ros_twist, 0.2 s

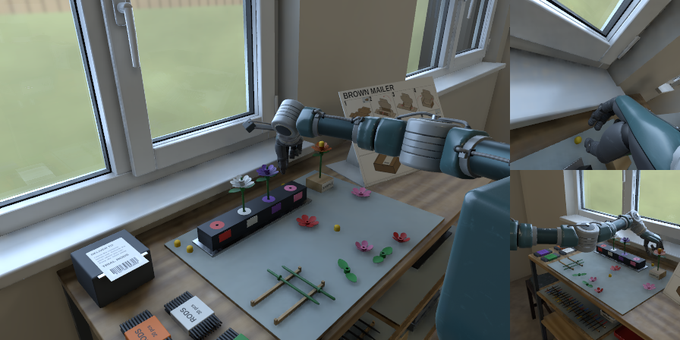R 800 -127 879, 8 -5 -100, 86 -51 9, 20, tips 15 29 124, 23 65 126, 6 64 125, -10 40 66, -22 39 60. Base. Camera -43 375 1329, 82 -40 -42, -45 -89 -3

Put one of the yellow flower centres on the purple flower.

twist: {linear: {x: 0.005, y: -0.008, z: -0.091}, angular: {x: 0.00, y: -0.04, z: -0.24}}
gripper: {position: 0.021}
thumb: {thumb_x: 0.000, thumb_y: 0.000, thumb_z: 0.000}
index: {index_x: 0.000, index_y: 0.000, index_z: 0.000}
middle: {middle_x: 0.000, middle_y: 0.000, middle_z: 0.000}
ring: {ring_x: 0.000, ring_y: 0.000, ring_z: 0.000}
little: {little_x: 0.000, little_y: 0.000, little_z: 0.000}
cmd_vel: {linear: {x: 0.000, y: 0.000}, angular: {z: 0.00}}
